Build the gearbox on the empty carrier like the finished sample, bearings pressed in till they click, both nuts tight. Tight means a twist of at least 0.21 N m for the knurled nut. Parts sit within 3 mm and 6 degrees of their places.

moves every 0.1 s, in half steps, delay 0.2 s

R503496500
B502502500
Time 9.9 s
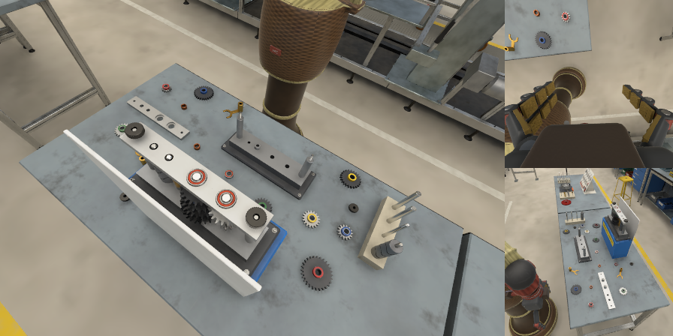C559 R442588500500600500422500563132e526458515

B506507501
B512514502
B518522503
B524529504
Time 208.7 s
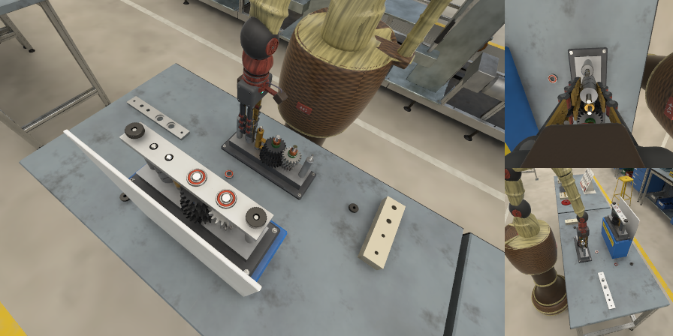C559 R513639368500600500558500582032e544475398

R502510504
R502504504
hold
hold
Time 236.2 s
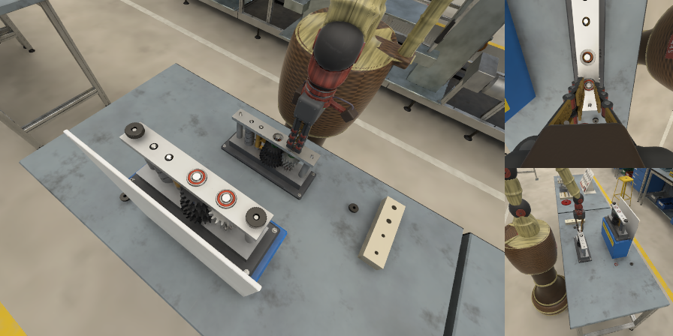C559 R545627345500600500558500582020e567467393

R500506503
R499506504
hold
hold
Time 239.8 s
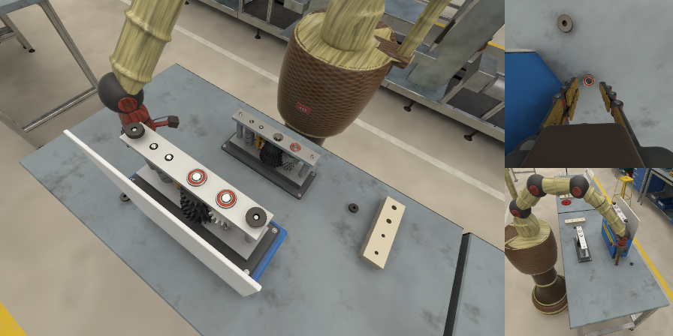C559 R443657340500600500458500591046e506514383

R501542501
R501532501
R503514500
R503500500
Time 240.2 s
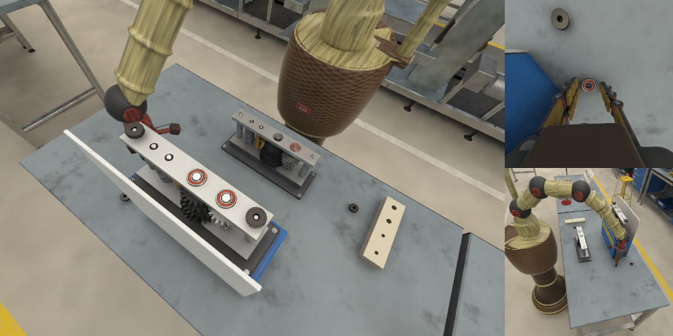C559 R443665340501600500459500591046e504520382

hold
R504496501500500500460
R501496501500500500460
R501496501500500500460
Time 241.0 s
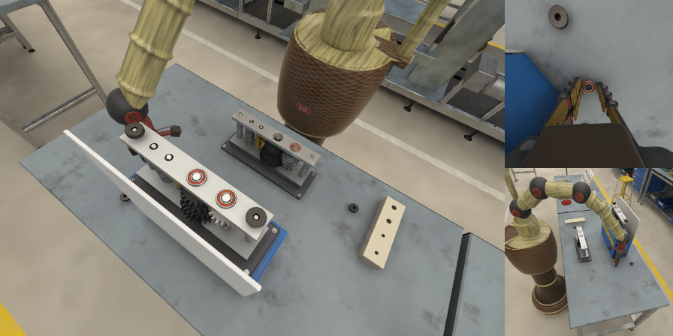C559 R443666340500600500459500591030e504521382

hold
hold
hold
R503496500
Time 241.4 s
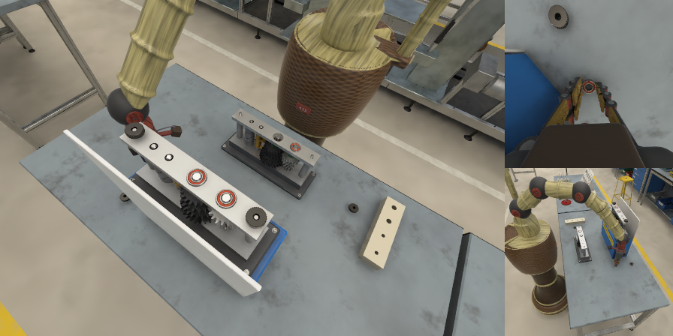C559 R443666340500600500459500591030e504521382

hold
R504496498
R504496498
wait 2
R503468500
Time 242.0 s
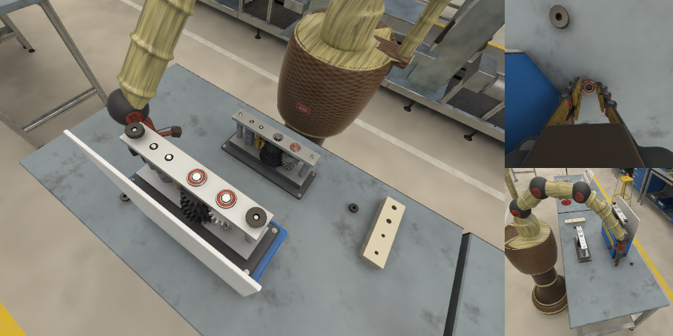C559 R443666339500600500459500591030e504521382

R504436501
R504402501
R512390505
R523386510
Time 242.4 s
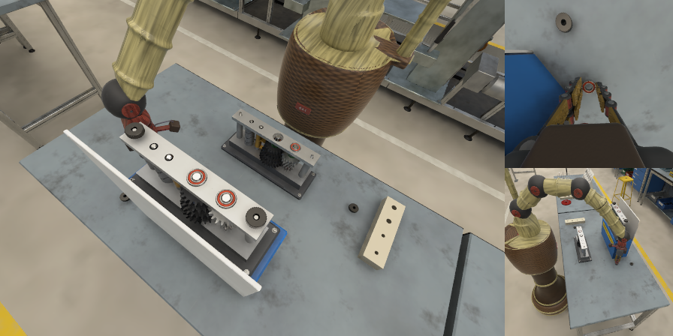C559 R443658339500600500459500591030e506517383

R542398519
R571426529
R595454535
R611472535
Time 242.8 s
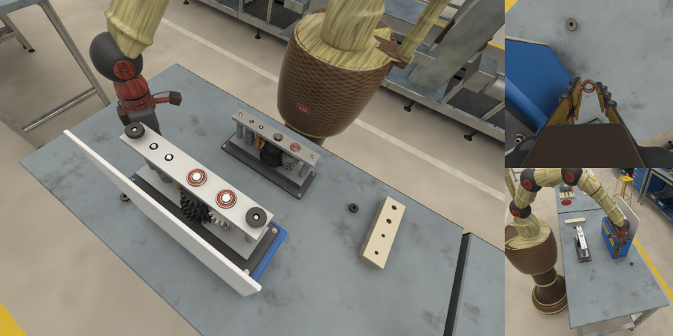C559 R449636342499600499459500591030e513499387

R613472530
R613474527
R613476524
R613476524
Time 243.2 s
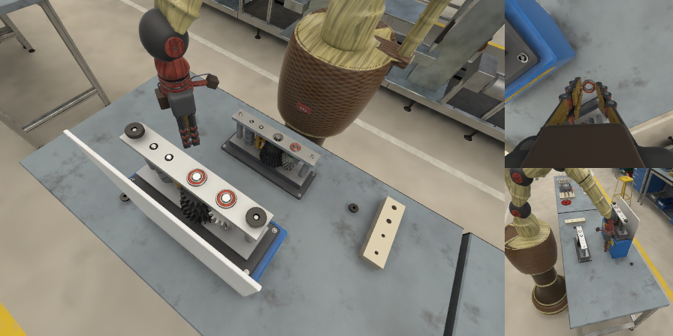C559 R471630349499600499459500591030e527484392

R614476523
R614476523
R614478523
R612482523
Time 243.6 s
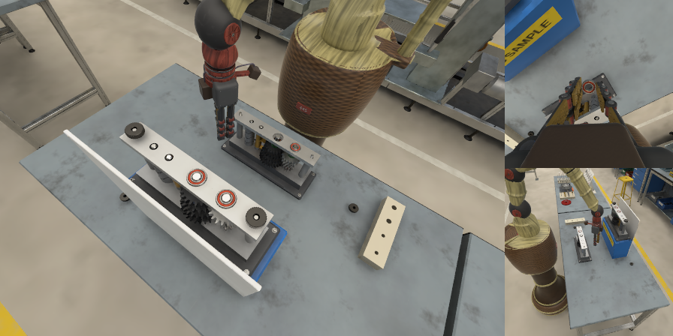C559 R495626354499600500459500591030e541474397

R604486522
R583496518
R557504514
R526506507
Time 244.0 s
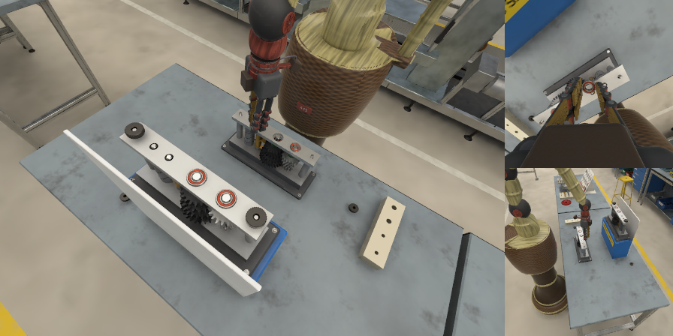C559 R517622359499600500459500591030e555466402

R506500503
hold
hold
hold
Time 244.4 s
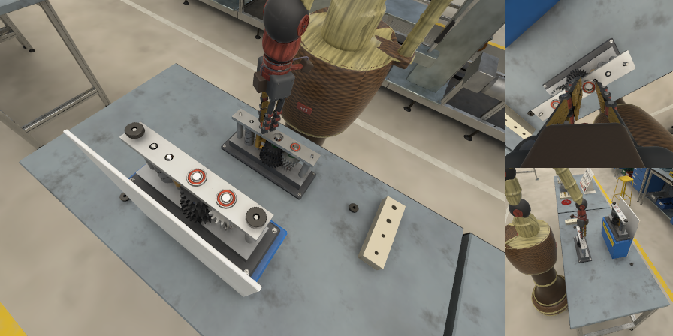C559 R523624360500600500459500591030e558466402

hold
R500498503
R499498504
hold
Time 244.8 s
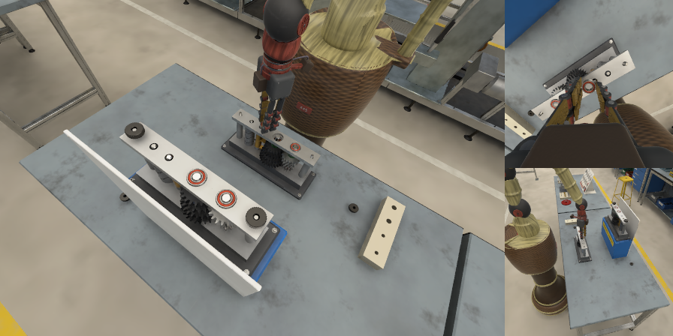C559 R523624360500600500459500591030e558466403

hold
hold
R518498492
R536500481
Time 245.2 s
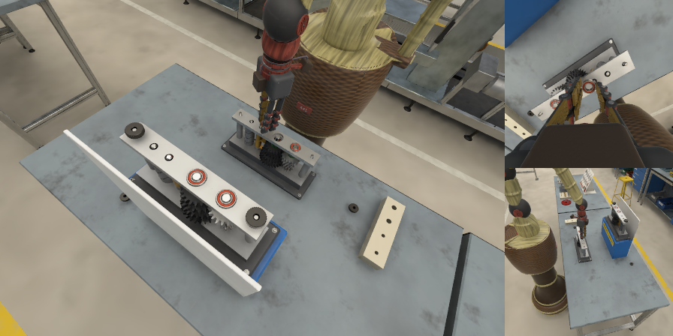C559 R523624360500600500459500591030e558466403

R546502476
R544502478
R530506484
R517510493
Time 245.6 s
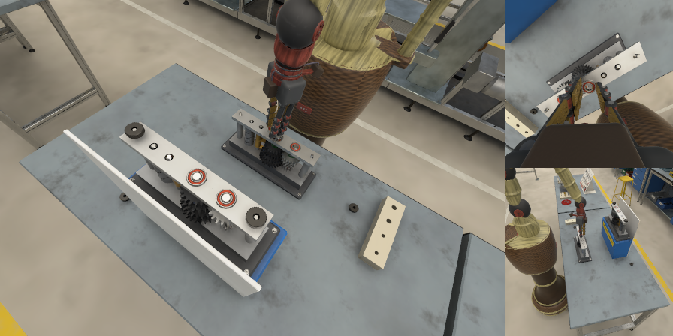C559 R530624356499600500459499591030e561466401

R506510500
R500508503
R500508503
R500506503
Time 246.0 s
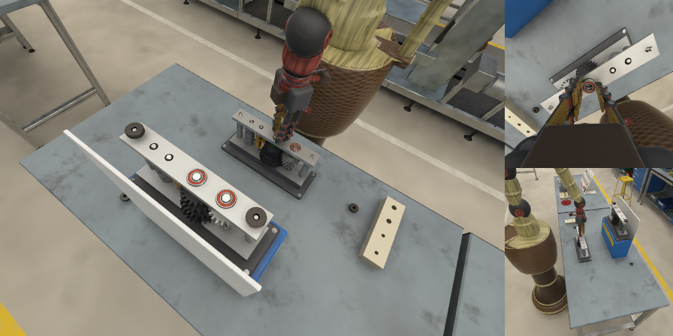C559 R533627354500600500459500591030e562467398

hold
hold
R502498504
hold
R500498503500498500515
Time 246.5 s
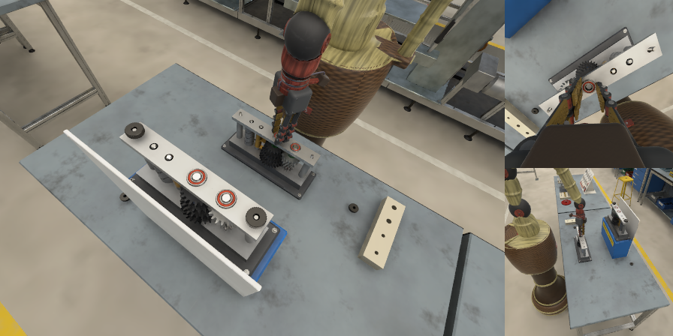C559 R533628354500600500459500591030e561468397

R500498503500498500508
hold
hold
hold
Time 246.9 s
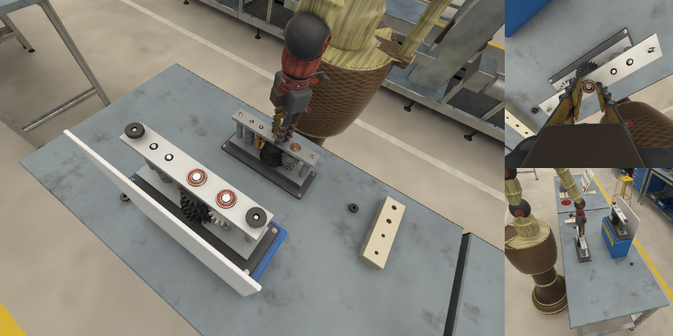C559 R533628354500600500458500591031e561468397

hold
R500496503
R500488503
R500482503500502500482
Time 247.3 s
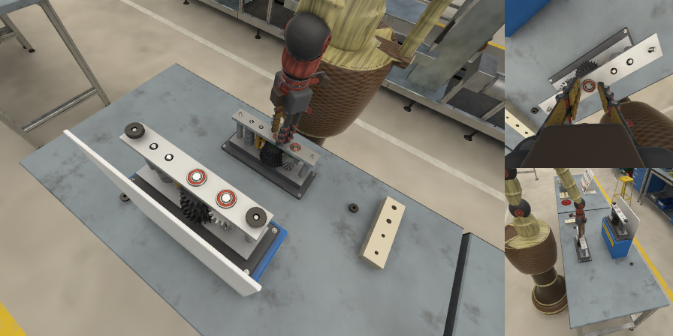C559 R533628354500600500458500591038e561468397

R500486503
hold
hold
hold
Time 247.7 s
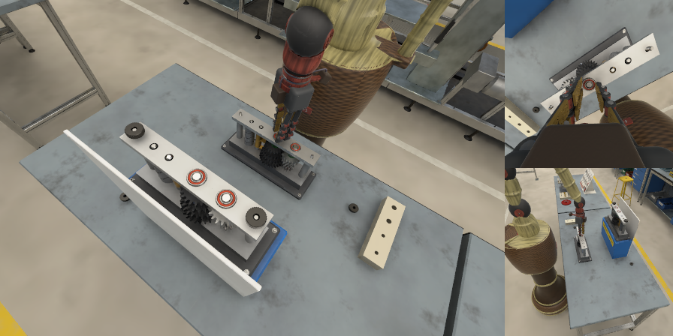C559 R533626354500600500459500591024e562467398

R500500503
R500502503
R500504503
R499504504
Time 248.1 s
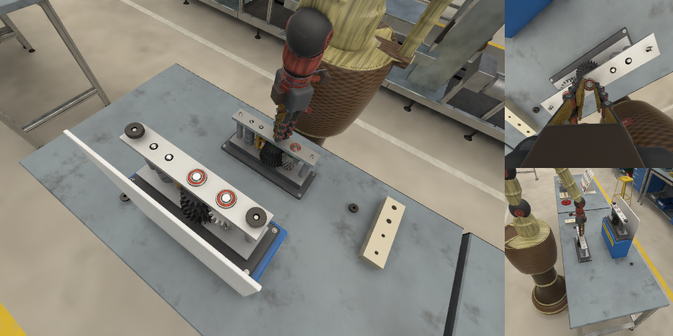C559 R533627354500600500459500591020e562467398

R499506504
R500504503
R500504503
hold
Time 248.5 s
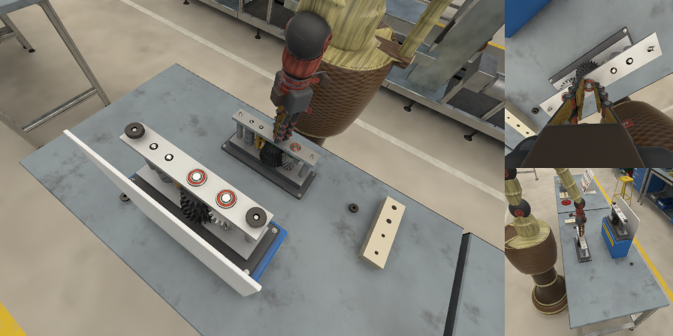C559 R533628354500600500459500591020e561468397

hold
R503478500500492500526
R512456495500482500500
R539452478499464499500
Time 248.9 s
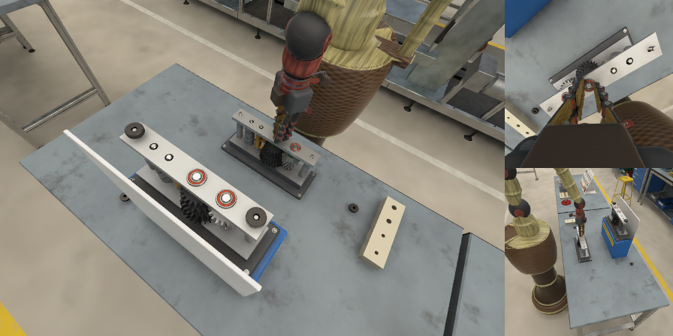C559 R533628354500600500458500591020e561468397

R569466465500448500500
R585484450500442500500
R591498444500442500500
R592508443500444497500
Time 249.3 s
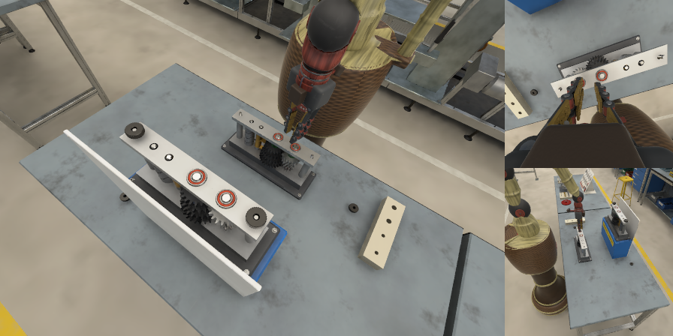C559 R543620348499600500434499575028e568464400

R592510443500448497500
R592512446500450497500
R594512447497448497500
R594514447497448497500
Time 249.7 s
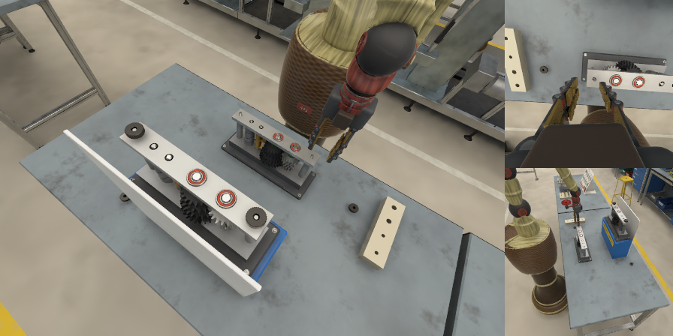C559 R563622335499600501410498543046e576465393

R591518447500446497500
R588530447500442497500
R582544451498440496500
R569560460498438496500
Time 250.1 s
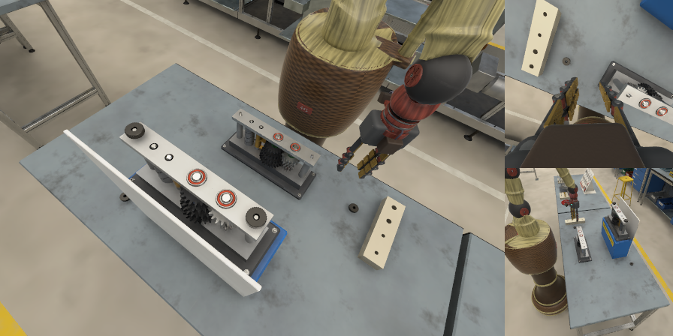C559 R583626324499600501400498505046e584469384

R556574467497436497500
R540586480499438499500
R526590489499444499500
R512576495497458497500
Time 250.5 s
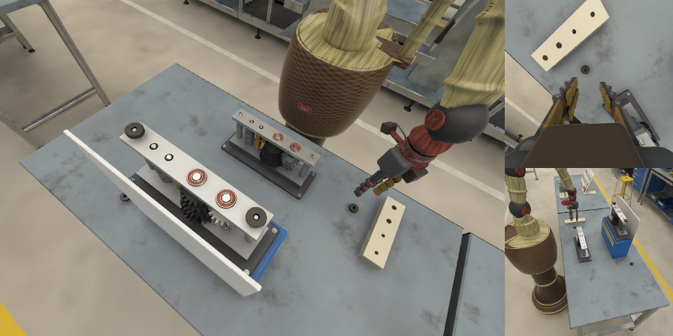C559 R597640315499600501408499460046e592479371

R506554500497472497500
R500526503499486499500
hold
hold
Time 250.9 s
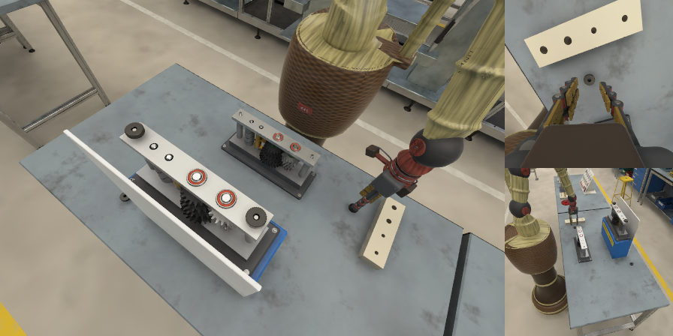C559 R600655314500600501423500437046e594491361

hold
hold
hold
R499498501
hold
